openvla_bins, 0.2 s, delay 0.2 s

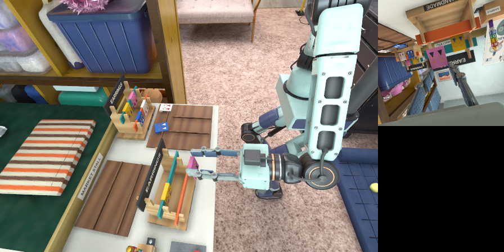R 21 100 510, -94 1 35, -22 77 -60, 47. Base. Camera 642, -7 -63 -77

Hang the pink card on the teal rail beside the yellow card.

121 131 134 130 121 131 83 128 128 128
